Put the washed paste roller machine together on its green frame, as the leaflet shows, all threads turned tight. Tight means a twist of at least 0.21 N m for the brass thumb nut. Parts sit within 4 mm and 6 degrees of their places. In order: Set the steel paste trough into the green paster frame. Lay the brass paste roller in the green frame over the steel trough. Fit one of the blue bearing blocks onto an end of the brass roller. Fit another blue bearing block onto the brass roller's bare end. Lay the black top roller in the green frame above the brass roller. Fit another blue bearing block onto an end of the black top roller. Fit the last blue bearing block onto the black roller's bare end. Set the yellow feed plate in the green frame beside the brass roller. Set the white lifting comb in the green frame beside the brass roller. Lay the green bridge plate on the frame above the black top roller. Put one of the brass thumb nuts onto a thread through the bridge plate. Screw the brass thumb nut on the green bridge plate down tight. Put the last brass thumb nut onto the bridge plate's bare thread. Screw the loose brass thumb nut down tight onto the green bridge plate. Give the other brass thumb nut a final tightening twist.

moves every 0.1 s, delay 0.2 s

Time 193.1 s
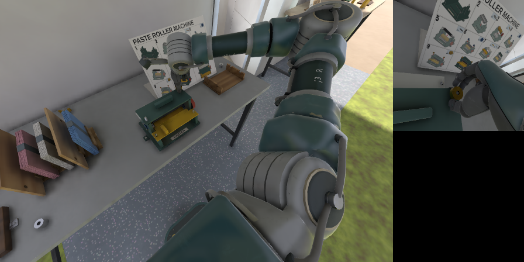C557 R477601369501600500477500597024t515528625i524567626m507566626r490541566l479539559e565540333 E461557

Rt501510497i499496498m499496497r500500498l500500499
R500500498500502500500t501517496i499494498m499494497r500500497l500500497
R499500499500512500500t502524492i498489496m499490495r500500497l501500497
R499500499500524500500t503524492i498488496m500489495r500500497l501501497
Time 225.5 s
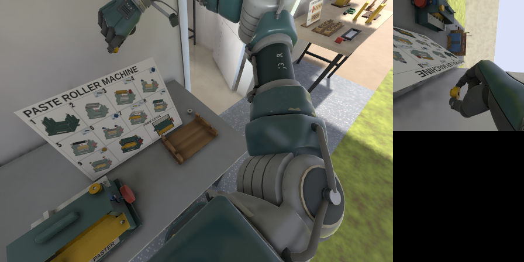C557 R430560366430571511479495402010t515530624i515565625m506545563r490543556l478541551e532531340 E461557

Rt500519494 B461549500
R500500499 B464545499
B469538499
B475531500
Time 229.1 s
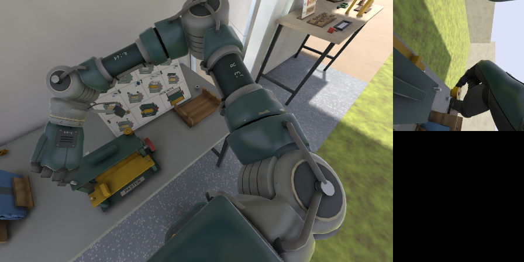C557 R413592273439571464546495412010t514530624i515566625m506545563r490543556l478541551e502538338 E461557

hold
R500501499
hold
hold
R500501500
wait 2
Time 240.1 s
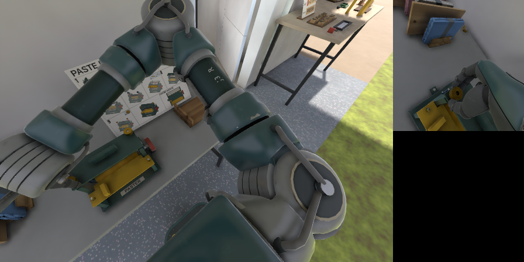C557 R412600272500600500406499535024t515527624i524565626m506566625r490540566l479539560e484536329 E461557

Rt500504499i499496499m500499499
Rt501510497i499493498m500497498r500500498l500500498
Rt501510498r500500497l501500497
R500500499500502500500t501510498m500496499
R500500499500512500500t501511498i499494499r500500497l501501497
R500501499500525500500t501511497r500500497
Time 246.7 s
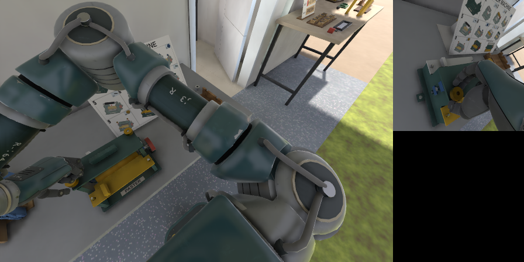C557 R412601272500600500511500599031t515524624i523570626m507570626r490541566l479540559e461534307 E461557

R501501499500447501500e533507535
R501500499500447500500e537509535
R501500500500447500500
R501501499500447501500
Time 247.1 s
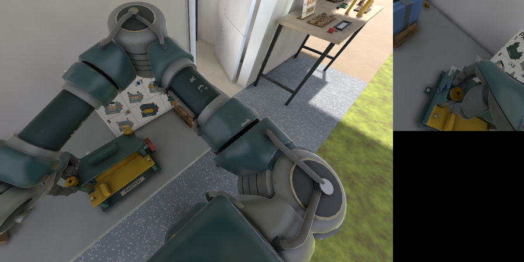C557 R412601272500600500431500572031t515524624i523570626m507570626r490541566l479540559e472537321 E461557

R501501499500449501500
R500501500500451500500t500502500i500498500m500498500
R499501500499458500500t500505500i500495500m500494500
R499501500499467500500t500505500i500495500
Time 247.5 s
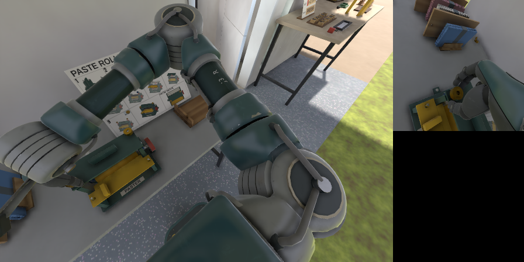C557 R412601272500600501401500514031t515524624i523570625m507570626r490541566l479540559e488541333 E461557

R499500500499480500500t500505500i500495500m500494500
R499500499499492500500t499500500i500494500m500500499
R500501499t500504498i500498499m500497498
R500501499500500500500t500511497i499496498m500494497r500500497l500500498
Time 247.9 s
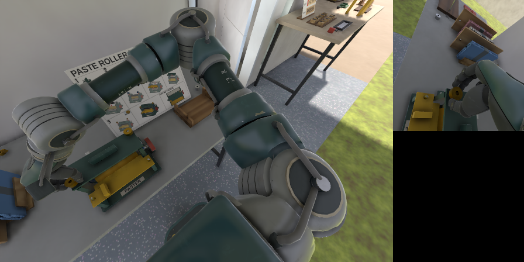C557 R412601272500600500407500464022t516528625i524565626m506565626r490541566l479540559e495543337 E461557

Rt501513496
R500500499500501500500t500511497r500500497l501500497
R500501499500510500500r500500497
R500501499500521500500l501501498
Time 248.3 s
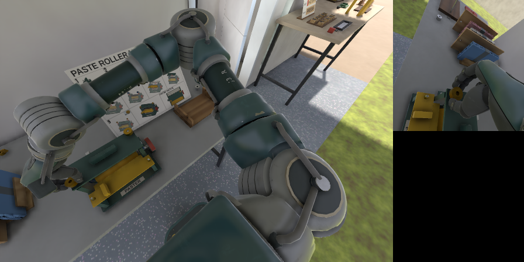C557 R412601272500600500407500464020t516529624i523563625m507564625r490541564l479540557e495543337 E461557

R501501499501534500500r500500497l500500498e486500494
R501501499500545499500
R500501499500551500500i500495499m499493498r500500497l500500498
R500501499500553500500t501512497l500501498
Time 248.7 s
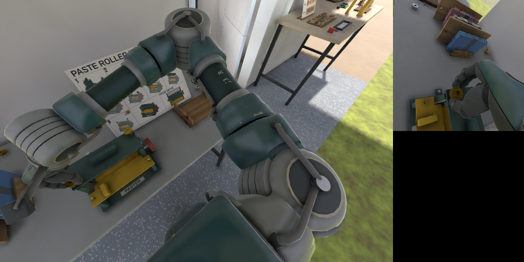C557 R412601272500600500400500500020t515529624i523564625m507565625r490541561l479540554e492543335 E461557

R500501499500554500500t501513496i499494498m499492497r499501497l500501498
R500501499500554499500t501515496i499494498
R500501499501554499500m500492497l500501499
R501501499500554499500r500501499l500501499
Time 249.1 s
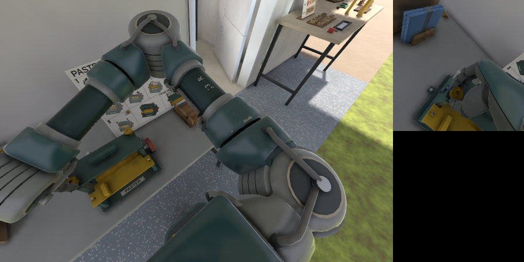C557 R412601272499600500428500569020t515529624i524563625m506564625r490541557l479541552e477541326 E461557

R501501500500553499500e472500469
R501501500500553499500e477490469
R501501499501554499500e482488472
R501501499500554500500e486492477
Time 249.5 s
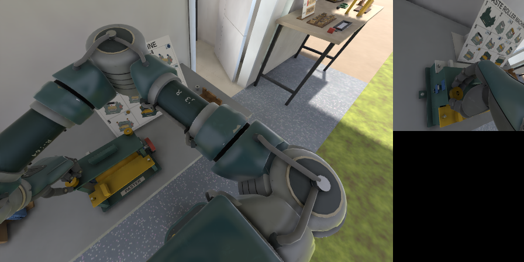C557 R412601272500600500497500600020t515529624i524563625m506564625r490542556l478542551e463542313 E461557

R501501500500553500500e490493482
R501501500500553500500e493497488
R501501499500553500500
R501501499500553500500
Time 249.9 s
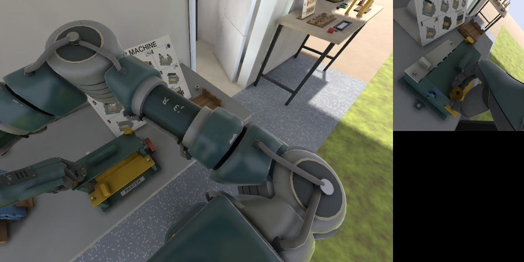C557 R412601272500600500561500579020t515529624i524563625m507564625r490542556l478542551e457538303 E461557

R501501499500553500500e504509509
R501501499500553500500
R501501499500553500500
R501501499500553500500
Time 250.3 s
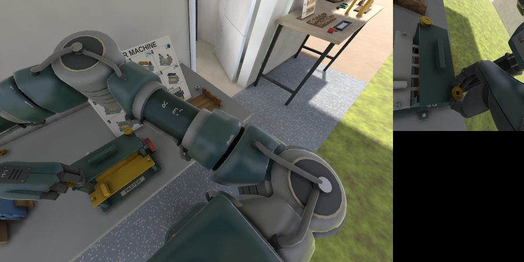C557 R412601272500600501600500504020t515529624i524563625m507565625r490542556l478542551e456541303 E461557

R501501499500553501500
R501501499500553501500
R501501499500554500500
R500501499500554500500e537489531
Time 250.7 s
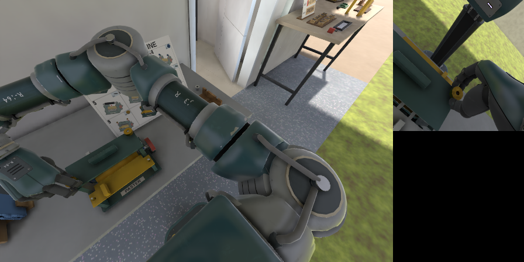C557 R412601272500600501574501433020t516529624i524563625m507564625r490542556l478542551e463543313 E461557

R500500499500553500500
R500500499500553501500
R500500499499553501500
R500500499499553501500
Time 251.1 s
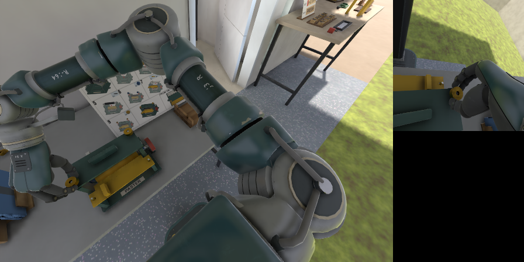C557 R412601272501600501505501400020t515529624i524563625m507564625r490542556l478542551e478539326 E461557

R500500499500546501500
R500500499500537501500t502513497m499493498r500501499
R500500499500523500500t501506498i499498499m500496499
R500501499t500499500i500501500m501500500r500499500
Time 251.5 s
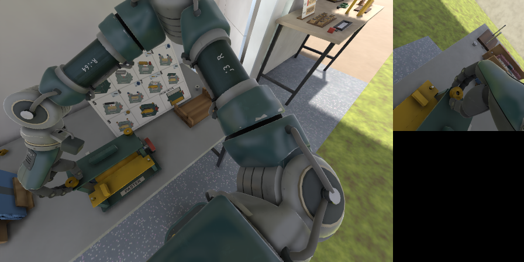C557 R412601272500600500439500421020t515530624i524563625m506565625r490542556l478542551e490525329 E461557

R499501499500493500500i500501500m500501500r500499501
R500501499501479501500t500499500i500502500m500502500
R500502500501464500500t500498500i500502500m500502500
R500502500500453500500t500497500i500503500m500503500
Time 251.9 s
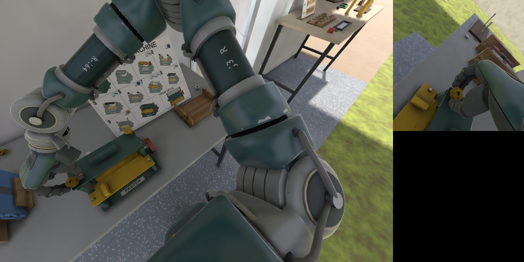C557 R412601272500600500435500424023t515527624i524564625m507566626r490542556l478542551e491518326 E461557

R499502499500446500500
R500501499500444500500
R500501498500444499500
R500501498500444499500i500501500r500499504l500499501
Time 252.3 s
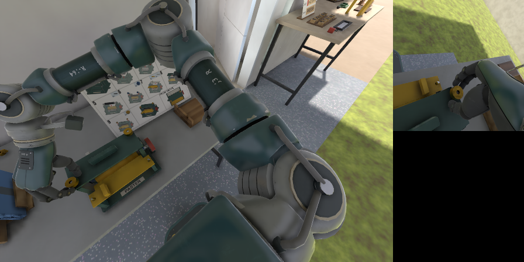C557 R412601272499600500498500400029t515525624i524568625m507569626r490542557l478542551e484537329 E461557

R500501498501444500500i500502500l501498505e461521468
R501500498501444500500l500499504e467523469
R501501499501445500500r500500505l500499502
R500501499502445500500l501498503
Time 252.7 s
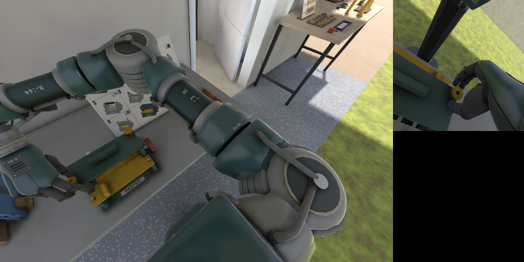C557 R412601272500600499571500430030t515524624i524569625m506569626r490541560l479540554e467546319 E461557

R500501499502444501500r500500504e481481471
R500500499502444501500e487470474
R500500500501444500500l500500501e493471480
R501500500501444500500
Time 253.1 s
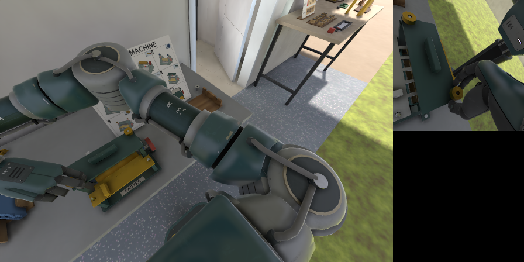C557 R412601272500600499600501503030t515524624i524569625m506569626r490540565l479538557e458547307 E461557

R501500500501444500500l500501501
R501500499500444500500
R500501498500445500500l500501501e509496513
R501500499500445500500
